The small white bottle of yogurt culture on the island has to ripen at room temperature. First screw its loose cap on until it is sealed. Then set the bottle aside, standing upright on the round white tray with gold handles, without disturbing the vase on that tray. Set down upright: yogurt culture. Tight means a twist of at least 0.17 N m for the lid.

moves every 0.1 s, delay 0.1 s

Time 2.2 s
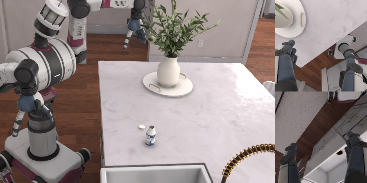C531 R409697503500600500561500579126t500425645i523574647m500574647r477574647e332657508 L505674677500600500439500421126t500576645i523426647m500426647r477426647e433618645

hold
L502503496
L505508489
L509515481e504503494
L513519474e505503494
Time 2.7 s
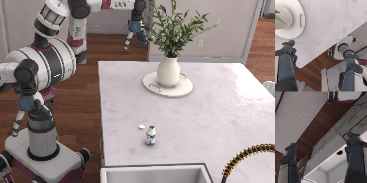C531 R409697503500600500561500579126t500425645i523574647m500574647r477574647e332657508 L507677674500600500439500421126t500576645i523426647m500426647r477426647e434619643

L500500500500500500500
hold
hold
hold
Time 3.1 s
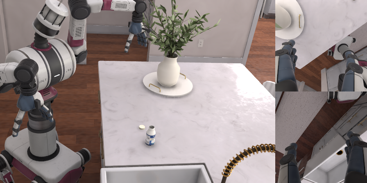C531 R409697503500600500561500579126t500425645i523574647m500574647r477574647e332657508 L507677674500600500439500421126t500576645i523426647m500426647r477426647e434619643

hold
L501500499
L504505495499502500500
L509511489498505501500
L515517483496507502500
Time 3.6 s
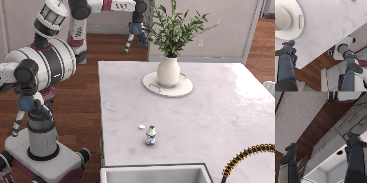C531 R409697503500600500561500579126t500425645i523574647m500574647r477574647e332657508 L508678673500600500439499421126t500576645i523426647m500426647r477426647e435619643

L519521479495508503500
L521526475495509503500
L523530473496509502500
L524532471496508501500
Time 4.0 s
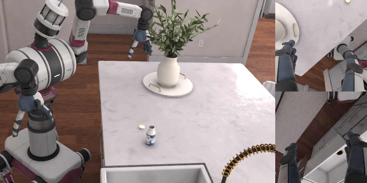C531 R409697503500600500561500579126t500425645i523574647m500574647r477574647e332657508 L515687664495600494430492429126t500576645i523426647m500426647r477426647e443620644

L525533471497508501500
L524534471497508500500
L523533470497507500500e525515491
L520529469497506500500e522516489
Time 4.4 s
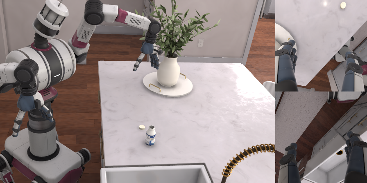C531 R410697503500600500561500579126t500425645i523574647m500574647r477574647e332657508 L526702650492599490421487439126t500576645i523426647m500426647r477426647e457626641

L516526470498505500500
L513522473498504499500
L511519476499503499500
L508515481499502499500
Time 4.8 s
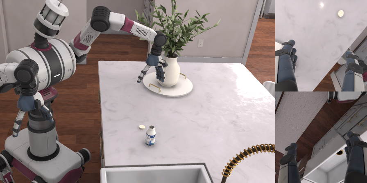C531 R409697503500600500561500579126t500425645i523574647m500574647r477574647e332657508 L533713638491599488417486445126t500576645i523426647m500426647r477426647e463632637

L506511485
L504506492499501500500
hold
L500500500
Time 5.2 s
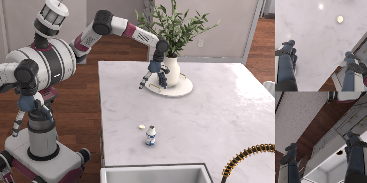C531 R409697503500600500561500579126t500425645i523574647m500574647r477574647e332657509 L535717633490599488416485447126t500576645i523426647m500426647r477426647e465634636

hold
hold
L499501500
L497504500501499502500e501499503
L492509500503498504500e504498508
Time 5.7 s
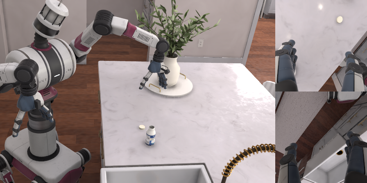C531 R409697503500600500561500579126t500425645i523574647m500574647r477574647e332657508 L535717633490599488416485447126t500576645i523426647m500426647r477426647e466634637

L488514500506497507500e507496514
L485517499508496508500e510495520
L484517496509497507500e512494525
L485513491509498504500e512493530
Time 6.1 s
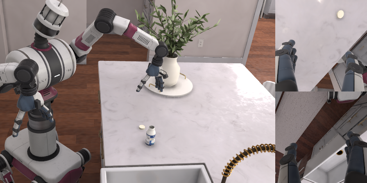C531 R409697503500600500561500579126t500425645i523574647m500574647r477574647e332657508 L530722633482598495420482443126t500576645i523426647m500426647r477426647e468633642

L488508485508499500500e513494532
L493500480505500496500e512495533
L498493476502500492500e510496533
L502488473499500489500e508497531
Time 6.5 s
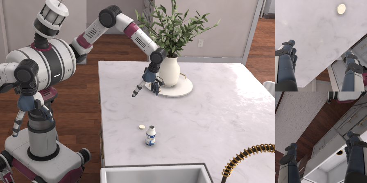C531 R409697503500600500561500579126t500425645i523574647m500574647r477574647e332657508 L525725626483598506421489440126t500576645i523426647m500426647r477426647e474630658

L504484474497500489500e507498527
L505483477496499490500e505499522
L504487484496499492500e504500516
L502492491e502500509
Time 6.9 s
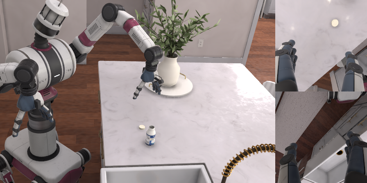C531 R409697503500600500561500579126t500425645i523574647m500574647r477574647e332657508 L527719616498600502421499439126t500576645i523426647m500426647r477426647e476629667

L501497497
hold
hold
R500498500 L500498500e496496498
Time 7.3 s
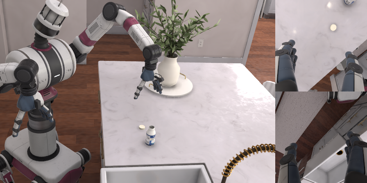C531 R409697503500600500561500579126t500425645i523574647m500574647r477574647e332657508 L527718615500600500421500439126t500576645i523426647m500426647r477426647e477629667

R499491501e497484507 L499490501499500499500e487487490
R498482502499500499500e495469513 L498481501e480478484
R498474502e495460516 L498474501e480475481
R499471501e499457516 L500472500e483476481
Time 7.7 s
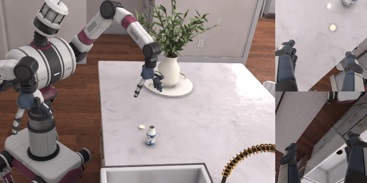C531 R409692503501600499561500579126t500425645i523574647m500574647r477574647e331646513 L527712615501600499421500439126t500576645i523426647m500426647r477426647e470622662

R501475499e501460514 L501476500e487479484
R502479498e502465512 L501480499e491481487
R501481499501500500500e502466511 L501481499e493483487
R501484499e503467510 L501485500e494484486
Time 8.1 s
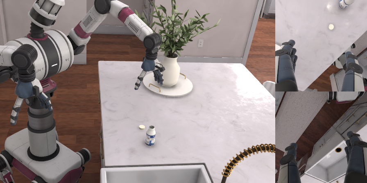C531 R409682503500600499561500579126t500425645i523574647m500574647r477574647e331634517 L527703615500600500421500439126t500576645i523426647m500426647r477426647e466615657

R501492499500500500500e502474508 L501493500e496488486
Re502486504 Le498495491
L500501500501500501500
R501500500500500500500
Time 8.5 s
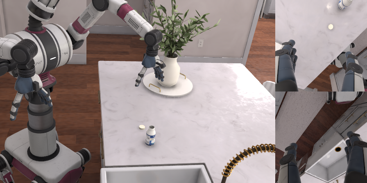C531 R409679503500600500561500579126t500425645i523574647m500574647r477574647e332624521 L527699615500600500421500439126t500576645i523426647m500426647r477426647e464610652

L500499500500500500500
hold
Li500499500r500499500
Li500494497r500494497
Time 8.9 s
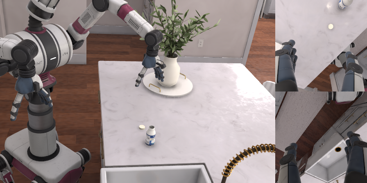C531 R410679503500600500561500579126t500425645i523574647m500574647r477574647e332624521 L528699615500600500421500439126t500576645i523426647m500426647r477426646e464611652

Li500484492r500484492
Li500480488r500480488
Li500482489r500482489
Li500487491r500487491
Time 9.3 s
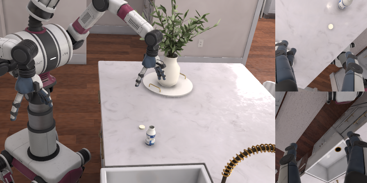C531 R410679503500600500561500579126t500425645i523574647m500574647r477574647e332624521 L528699615500600500421500439126t500576645i523407636m500426647r477407636e464611652

Li500492494r500492494
Li500494495r500494495
hold
R501500501501501500500t500506500i500494500m500494500r500494500 L500501499t500494500m500506500
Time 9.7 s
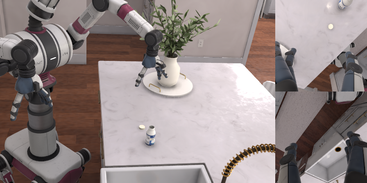C531 R410679503500600500561500579126t500425645i523574647m500574647r477574647e332624521 L528699615500600500421500439126t500576645i523398630m500426647r477398630e464610652

R506503503504503500500t500512500i500488500m500488500r500488500 L499503498t500488500m500512500
R513508506507506499500i500489500m500489500r500489500 L499506497t500489500m500512500
R520512509510510498500t500509499i500490499m500490499r500490499 L499509496t500490499m500511499
R525515511513513498500t500507499i500489499m500489499r500489499 L499511495t500492500m500511500
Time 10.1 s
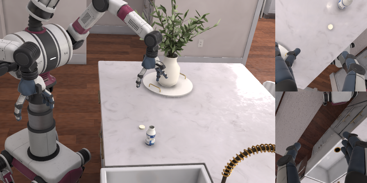C531 R413681505501600507566494575109t500435645i523562647m500562647r477562647e335624520 L527701614500600500421500439109t500565645i523397629m500438647r477397629e465611652

R529517514516515498500t500506500i500489500m500489500r500489500 L499512494t500494500m500511500
R531519515517516498500t500506500i500490500m500490500r500490500 L499513494t500494500m500512500
R532519515517516497500t500507500i500494500m500494500r500494500 L499515493t500494499m500512497
R532520515517516497500t500508500i500496500m500496500r500496500 L499517492t500492499m500512492
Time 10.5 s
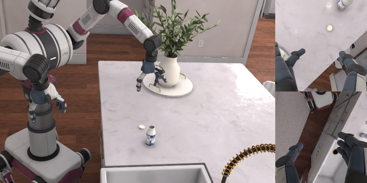C531 R427689512508595531581476553088t500443645i523549647m500549647r477549647e346628516 L527707611500600500421500439085t500557645i523397629m500454646r477397629e466614648

R532520515518517497500t500505500i500499500m500499500r500499500e517521487 L498518491t500492499m500513486
R532520516518517497500t500507500i500494500m500494500r500494500e513526485 L498519490t500491500m500510487
R532520515518517497500t500502500i500499500m500499500r500499500e510530484 L498521490t500491496m500504493
R532520516518517497500t500504500i500498500m500498500r500498500e509531485 L498521490t500490493m500502496
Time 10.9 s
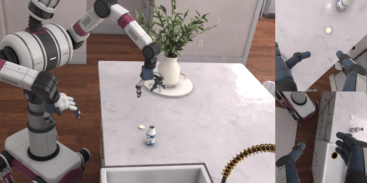C531 R439696518519586548589465528079t500449645i523545646m500545646r477545646e352634512 L526714608500600500421500439063t500549645i523397629m500468633r477397629e467616646

R532520516518517497500i500502500m500502500r500502500e508529488 L498521490t500490490
R532520516517517497500e507529489 L498521490t500492491m500501499
R531520516517517497500e506534488 L498521490t500496493
R531520516518517497500e504536489 L498521490t500497495
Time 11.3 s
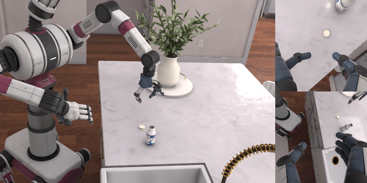C531 R453704525535572561591459497078t500451645i523546647m500546647r477546647e356646507 L525723603500600500421500439050t500536635i523397629m500469630r477397629e470621641

R531521516518517497500e504536491 L498522491t500498495
R532521516518517496500e504538492 L498521491t500498500m500503499
R532521517517517496500e505536493 L498520492t500502503m500499500
R531520517517517497500e505538496 L498519493t500499499m500499500
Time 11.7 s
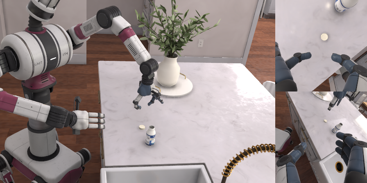C531 R469713533554551566584461461078t500451645i523547646m500547646r477547646e360665503 L524733599500600500421500439046t500534631i523397629m500470630r477397629e472628636

R531521518518517497500e506542497 L499519494t500499498
R532521518518518497500e507547500 L500517494
R534524519518518497500e510551503 L499518496
R537524519517517497500e514553508 L499515497
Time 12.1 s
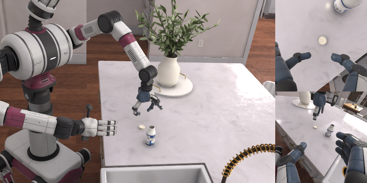C531 R483722540571533562570472434078t500452645i523547646m500547646r477547646e364683503 L524741597500600500421500439047t500533629i523397629m500468630r477397629e474633633

R539526521516516497500e519555513 L499514498
R540526521516516497500e521554518 L500512498
R538526520515515497500e521552522 L500512498
R534523518513513498500e519548525 L500510498
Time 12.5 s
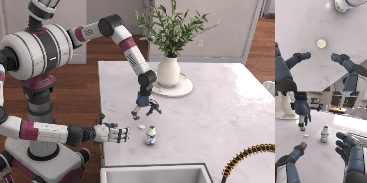C531 R500732549584518551553488416078t500452645i523547646m500547646r477547646e373704510 L524746596500600500421500439047t500533629i523397629m500468630r477397629e475636632

R529519516510511498500 L499510499
R524515513508510498500 L499508499
R518512510506508498500 L500506499
R513509507505506499500 L500505499
